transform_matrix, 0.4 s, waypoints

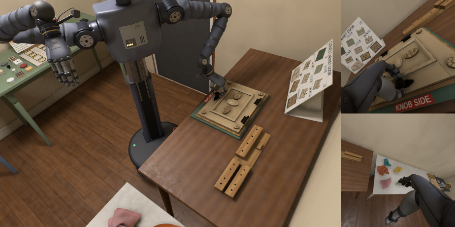R 400 -300 563, 0 0 -100, 100 0 0, 96, tips 15 -12 123, 21 106 124, 4 106 125, -13 107 122, -28 104 102. L 286 389 63, 0 1 -100, -79 -62 -1, 32, tips 16 -23 124, 24 -70 125, 5 -70 125, -9 -40 61, -21 -40 55. Base. Camera 1214 -179 1052, -67 18 -72, 37 92 -11
right matrix: 0.000 1.000 0.000 0.400 1.000 0.000 0.001 -0.300 0.001 0.000 -1.000 0.563; gripper: 0.096; thumb: 0.015 -0.012 0.123; index: 0.021 0.106 0.124; middle: 0.004 0.106 0.125; ring: -0.013 0.107 0.122; little: -0.028 0.104 0.102
left matrix: 0.619 -0.786 0.004 0.286 -0.786 -0.619 0.007 0.389 -0.003 -0.007 -1.000 0.063; gripper: 0.032; thumb: 0.016 -0.023 0.124; index: 0.024 -0.070 0.125; middle: 0.005 -0.070 0.125; ring: -0.009 -0.040 0.061; little: -0.021 -0.040 0.055
base: 0.000 0.000 0.000

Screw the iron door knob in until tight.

right matrix: 0.000 1.000 0.000 0.401 1.000 0.000 0.001 -0.300 0.001 0.000 -1.000 0.563
left matrix: 0.982 -0.187 -0.003 0.284 -0.187 -0.982 0.017 0.388 -0.006 -0.016 -1.000 0.063; gripper: 0.012; thumb: 0.015 -0.028 0.124; index: 0.024 -0.065 0.125; middle: 0.006 -0.065 0.125; ring: -0.010 -0.040 0.066; little: -0.021 -0.039 0.059
